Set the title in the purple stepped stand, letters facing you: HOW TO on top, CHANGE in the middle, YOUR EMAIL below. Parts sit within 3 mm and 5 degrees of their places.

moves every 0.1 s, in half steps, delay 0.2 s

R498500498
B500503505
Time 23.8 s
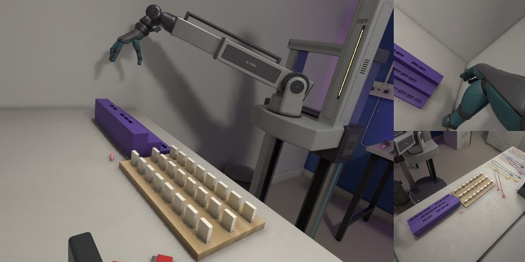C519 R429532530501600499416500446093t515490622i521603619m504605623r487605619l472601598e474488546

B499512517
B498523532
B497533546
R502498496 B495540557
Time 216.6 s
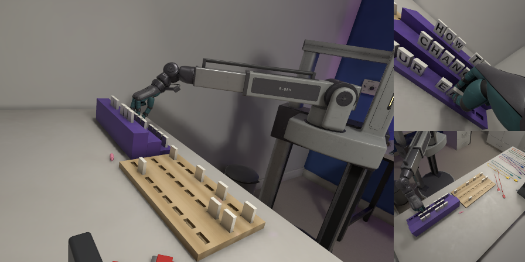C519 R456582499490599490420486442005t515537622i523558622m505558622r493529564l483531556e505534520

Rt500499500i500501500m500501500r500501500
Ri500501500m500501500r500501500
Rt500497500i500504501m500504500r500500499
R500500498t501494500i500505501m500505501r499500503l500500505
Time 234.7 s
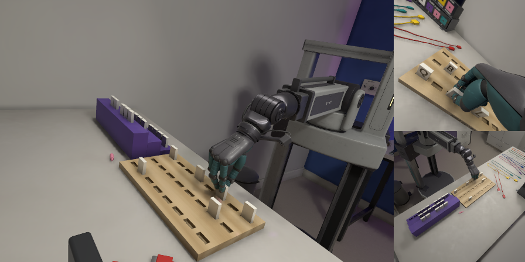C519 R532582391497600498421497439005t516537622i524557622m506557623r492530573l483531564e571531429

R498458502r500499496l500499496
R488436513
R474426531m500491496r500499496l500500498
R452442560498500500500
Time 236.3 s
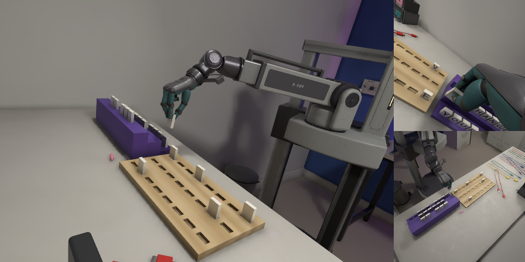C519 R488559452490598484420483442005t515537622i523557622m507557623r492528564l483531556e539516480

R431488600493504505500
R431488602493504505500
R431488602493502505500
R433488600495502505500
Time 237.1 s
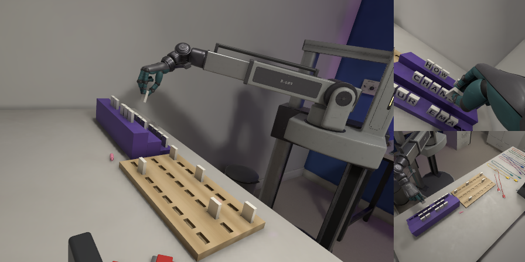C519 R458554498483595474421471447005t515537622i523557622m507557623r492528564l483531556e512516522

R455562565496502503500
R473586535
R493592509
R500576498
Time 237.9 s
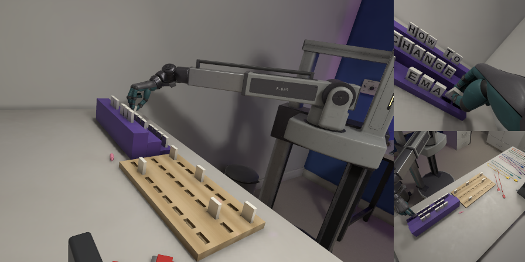C519 R446578516480593470421467449005t515537622i523557622m507557623r492528564l483531556e499537541

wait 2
R501498496
R501496496
hold
Rt500517493m499490496
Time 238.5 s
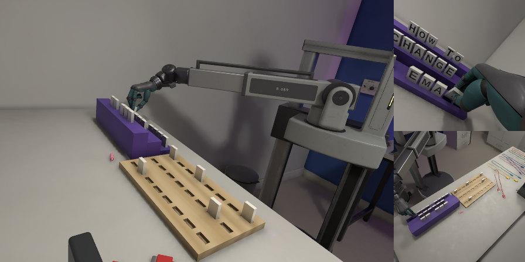C519 R446578516480594471421467449005t515537622i523557622m507557623r492528564l483531556e499537540

hold
hold
R501502496
R503506494502496500500
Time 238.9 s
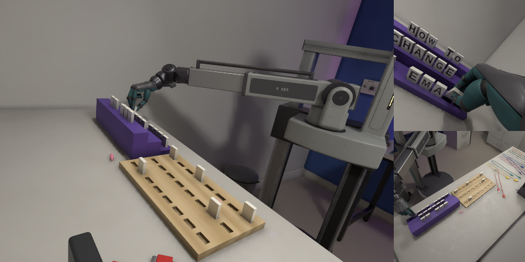C519 R446578516480594471421467449005t515537622i523557622m507557623r492528564l483531556e499537540

R505508495504494501500
R504506499
R504504502
R502504502
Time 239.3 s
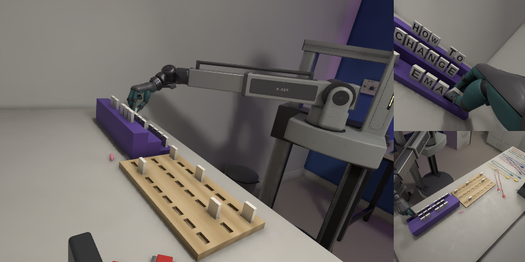C519 R447579515481594472422468446005t515537622i523557622m507557623r492528564l483531556e499538540

R500504502502500498500
R498502500505500495500
R497502496509498489500
R493504489518498488500
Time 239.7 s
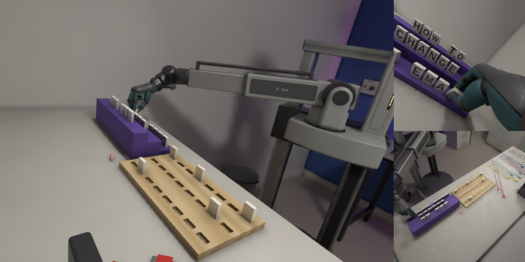C519 R447580516483595473422470445005t515537622i523557622m507557623r492528564l483531556e499538541

R492504487522498489500
R494504487522498489500
R496506487519500490500
R498506488517500494500
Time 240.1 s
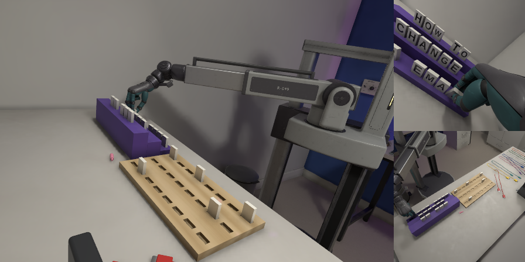C519 R446581515491598485421483441005t515537622i523557622m507557623r492528564l483531556e495535536

R499506490515500496500
hold
hold
R502502498493498511500t501514494i500494498m499492496
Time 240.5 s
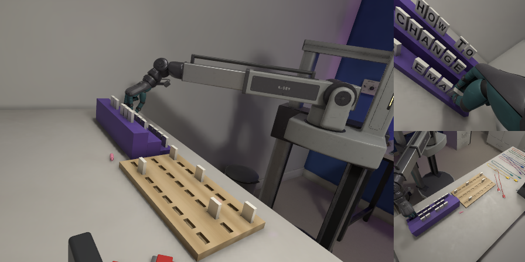C519 R445582513495600496420494440005t515537622i523557622m507557623r492528564l483531556e492532530

R504502499485498520500t500505498i500498499m499497498r500500499
R502502500488500515500t500499500i499500500m500501500r500500501
Ri499500500r499500500
Rt500499500i500501500m500501500r500500499
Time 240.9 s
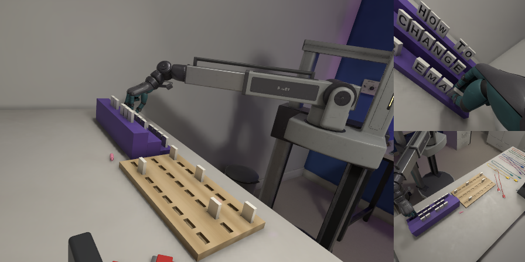C519 R446582513487599490421483440006t515536622i524558622m506557623r492528564l483531556e495534532

Rm500501500r500500499
Rt500498500i500503500m500503500
Rt500496500i500504500m500504500
R500494498t500496500r500500501
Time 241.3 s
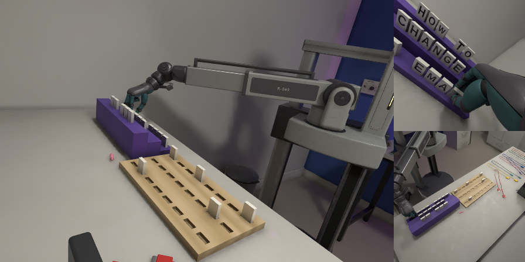C519 R445582513486598489422482441010t515535622i523559622m507559623r492528565l483531557e496535533

R500478498i500504501m500504500r500501506l500500502
R505458493i500503501l500500508
R517438474502500498500r499502509l499501511
R532430454r499502508l499501507
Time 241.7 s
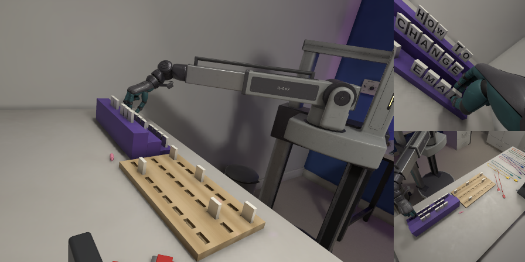C519 R445579513486598489421482441018t515531622i523564622m507564623r492529568l483531558e496534533

R550448426502500498500i500499500r499501503
R564474405r500501503l500501502
R570490396502500496500l500501504
R572500396
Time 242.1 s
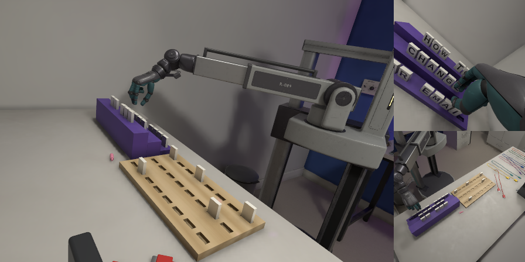C519 R454567501487599491421484441020t515530622i523565623m507565623r491531576l482532566e503522523

R569502398501500496500
R570500396502498496500
R570500394502498496500
R570500396503500494500
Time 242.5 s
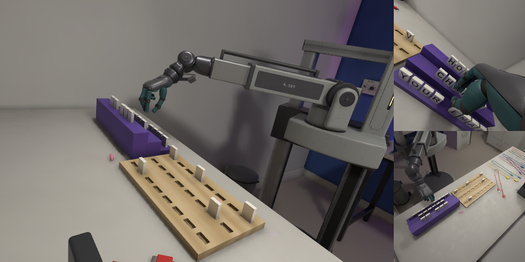C519 R470567478489599492421487440019t515530622i523564623m507565623r492531578l482533570e518521504

R570500396
R567500398501498496500
R569500398501498496500
R570502396502500496500
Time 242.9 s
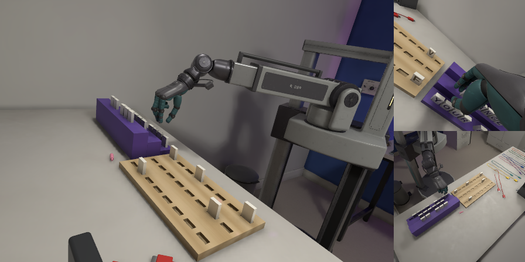C519 R488566453492600495421491440019t515530622i523564623m507565623r492531578l482533570e535520479

R570502396503500494500
R570500396
R570502396501500496500
R567508400
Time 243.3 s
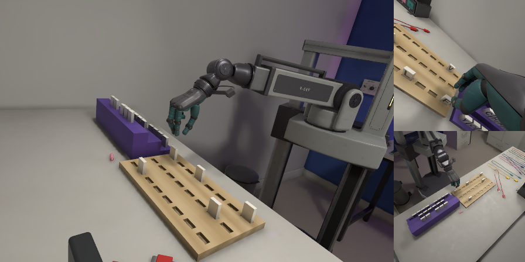C519 R502567433495600497421494440019t515530622i523564623m507565623r492531578l482533570e545519465

R559522413501498496500
R547538431
R525544459
R508540483
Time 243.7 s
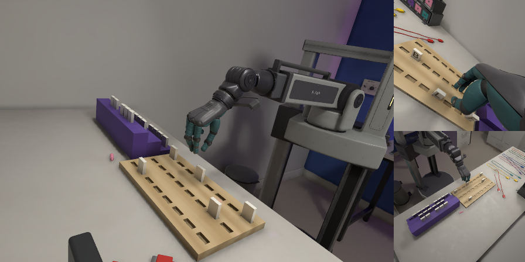C519 R516570412497600498421496439019t515530622i523564623m507565623r492531578l482533570e557520448

R501524496
hold
hold
hold
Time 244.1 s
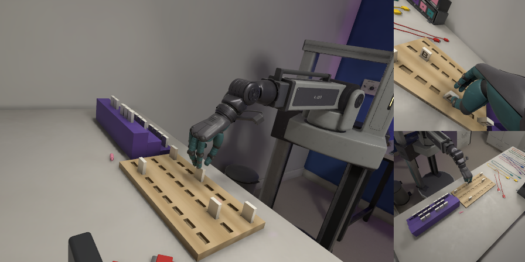C519 R518577409498600498421497439019t515530622i523564623m507565623r492531578l482533570e560527443

hold
R498500500
R498502502
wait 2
R498502500i500501500m500498499
R498512500t500504500i500497500m500495500
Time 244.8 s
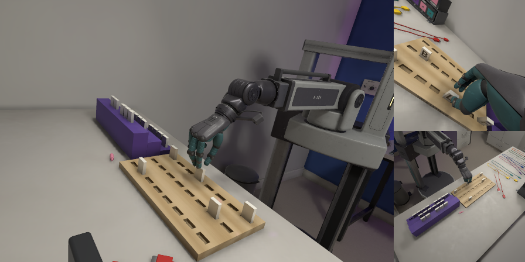C519 R518577409498600497421496439019t515530622i523564623m507565623r492531578l482533570e560527444

R498522500t500505500m500494500
R498524498i500496500m500495500
R498520498t500504500i500496499m500494500
R500512500t500504500i500495499m500494500
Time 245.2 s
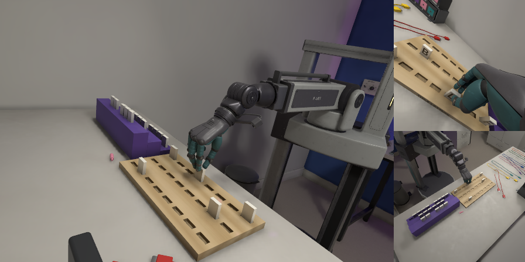C519 R518581409498600497421497439011t515535622i523562623m507559623r492531578l482533570e559530444

Rt500499500i500497500m499499500
Ri500502501
R498502498t501508497i500502500m499494497r500500499
Rt501515494i499498499m500491496r500499496l501499497
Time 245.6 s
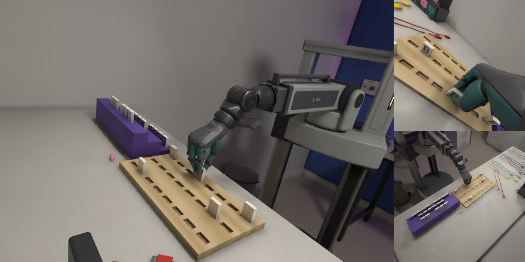C519 R518582409498600497421496439009t515534622i523558622m506557624r492531578l482533570e559531444

Rt502519492i499494498m499488495
Rt502517493r500499496l502499496
Rm499487494r500499496l502500496
R500498500r500499496l502500496
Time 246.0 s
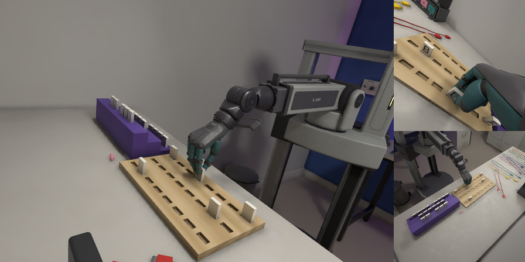C519 R518582409498600497421496439005t515537621i523559622m506557624r492530575l483532567e559531444

R498480500r500499496l501499496
R496458503r500499496l500499496
R488438519
R473428537t500516494m498489495r500499496l500500497
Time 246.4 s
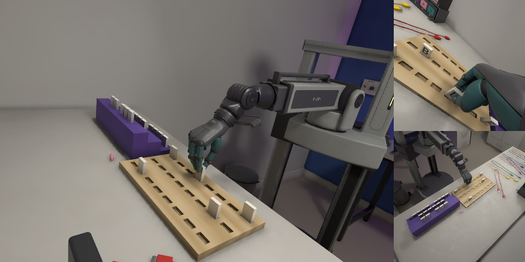C519 R518579409498600497421496439005t516537621i523559622m507556623r492529571l484531562e559530444

R453442565498500500500r500499496
R438462589498500502500
R431476600496500503500r500500497l500500499
R431484600495498505500
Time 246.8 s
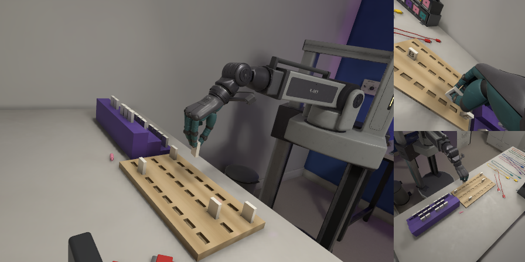C519 R510566420497600496421496439005t516537621i523559622m505555623r492528567l483531558e555519451

R431488600495498505500
R429488602493500505500r500501498
R429488600493500505500
R431488600493498505500
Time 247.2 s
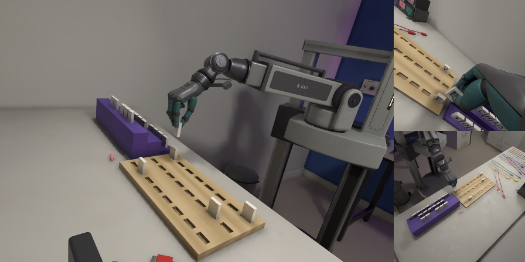C519 R495562443494599491422490438005t516537622i523559622m505555623r492528565l483531557e543516471

R433488600493498507500
R431488602493500507500t499516494r499500498
R431488600493500507500
R431488600493498507500
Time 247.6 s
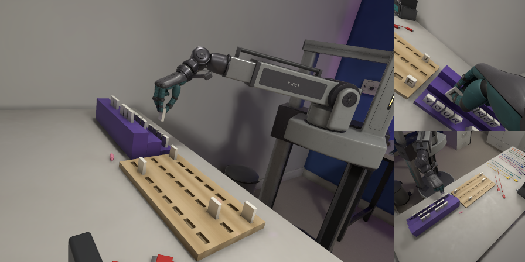C519 R479559466490598485423482438005t516537622i523559622m505555623r492529565l483531557e530516491

R431488600493498505500
R431488600493500505500
R431488600493500505500
R431488598493498505500
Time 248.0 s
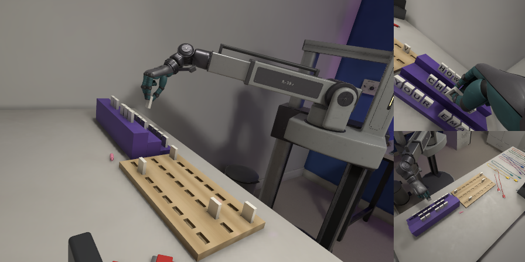C519 R464556489486597479425475439005t516537622i523559622m505556624r492529564l483531557e516516513

R431488598493498505500
R433496596493500505500
R443528582495500505500t498515494m500488494
R456564563498500504500
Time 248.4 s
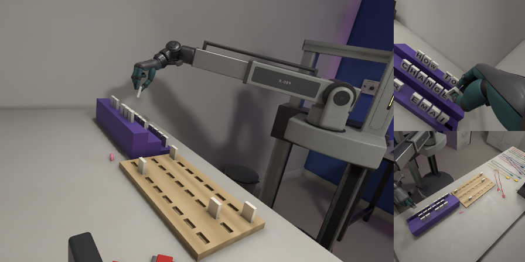C519 R447554514482594472427468440005t516537622i523559622m505556624r492529564l483531557e498516540

R476584533
R493590509
R501574496
R501550496500500500500
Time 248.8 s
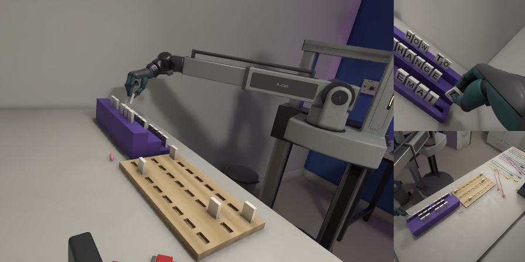C519 R440568523480594471428466440005t515537622i523559622m506556624r492529564l483531557e492527549

R501524496
hold
hold
hold
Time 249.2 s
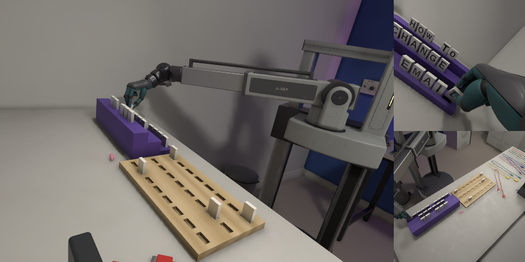C519 R440578523480593470428466440005t515537622i523559622m506556624r492529564l483531557e491538549

R500498498
hold
hold
R502496496
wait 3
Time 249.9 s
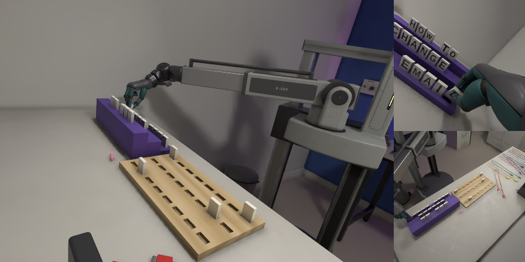C519 R441578523480593470428466440005t515537622i523559622m506556624r492529564l483531557e492537549

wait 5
R501502496502498502500
R501506494504494502500
R502506496504492502500
R504504499
R504504501
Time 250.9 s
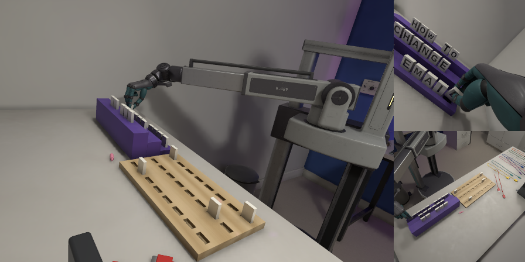C519 R441578522480594471429466438005t515537622i523559622m506556624r492529564l483531557e491538549

R502504502
R500504502502500498500
R498502500505498495500
R497502496509498489500
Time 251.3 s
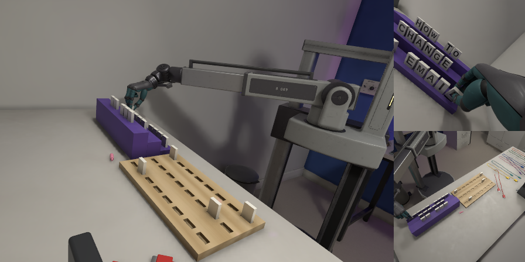C519 R441579523480594471431466437005t515537622i523559622m506556624r492529564l483531557e491539549

R493502491516498488500
R492502487522498489500
R494504485522498489500
R496504485519500490500
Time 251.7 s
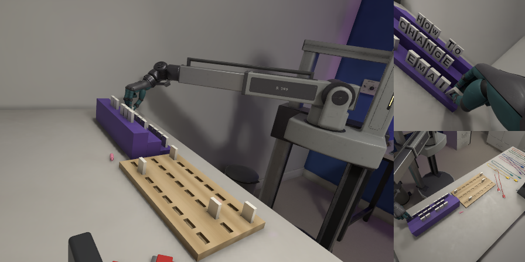C519 R441580523487597478430475433005t515537622i523559622m506556624r492529564l483531557e488536547

R497504490517500494500
R499504490514500498500
R499502492508500499500t497515493
R501500496
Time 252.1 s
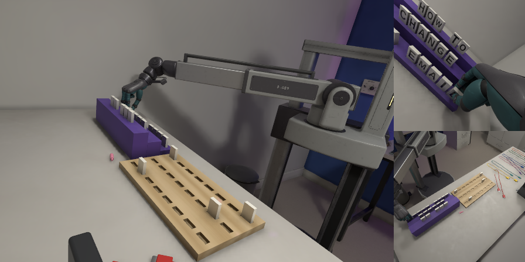C519 R440582521494600492429490430005t515537622i523559622m506556624r492529564l483531557e484532540

hold
hold
hold
hold
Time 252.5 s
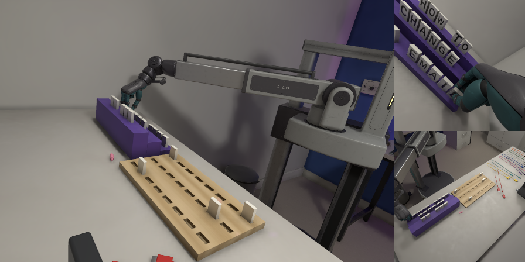C519 R440582520494600496429493430005t515537621i523559622m506556624r492529564l483531557e484532538

hold
R500502498
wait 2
R502502498491500509500t499508497i500498499m500493496r500500499
R504502501484498516500t500501500i500499500m500499500r500500499
R504502501488498513500t500499500i500501500m500501500r499500500
R500502498495500505500r499500500
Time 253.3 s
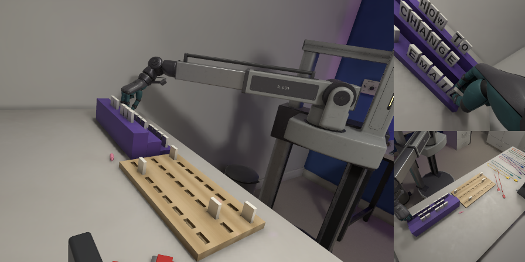C519 R440582520491599493429489430006t515537621i523559622m506556623r492529564l483531557e485533539

Rt500499500i500501500m500501500r500500499
Rt500499500i500501500r500500499
hold
R501484496t500496499i500503500m500503499
